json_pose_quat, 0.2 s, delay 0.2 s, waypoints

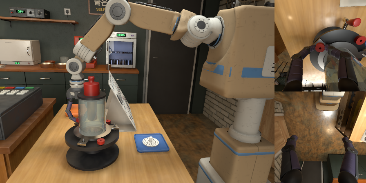R 385 -139 474, 0 0 -100, 0 100 0, 126, tips 0 -74 146, 0 74 147. L 106 735 136, 0 -1 -100, 1 -100 1, 20, tips 0 19 145, 0 -18 146. Base. Camera -655 592 480, 95 -14 -27, -13 -99 4
{"right": {"position": [0.385, -0.139, 0.474], "rotation": [0.001, 0.000, -1.000, 0.001], "gripper": 0.126, "thumb": [0.000, -0.074, 0.146], "index": [0.000, 0.074, 0.147]}, "left": {"position": [0.106, 0.735, 0.136], "rotation": [0.004, 1.000, 0.004, -0.001], "gripper": 0.020, "thumb": [0.000, 0.019, 0.145], "index": [0.000, -0.018, 0.146]}, "base": [0.000, 0.000, 0.000]}

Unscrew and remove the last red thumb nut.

{"right": {"rotation": [0.000, 0.000, -1.000, 0.000]}, "left": {"position": [0.104, 0.736, 0.140], "rotation": [-0.003, 0.976, 0.218, -0.001], "gripper": 0.006, "thumb": [0.000, 0.005, 0.140], "index": [0.000, 0.004, 0.137]}}
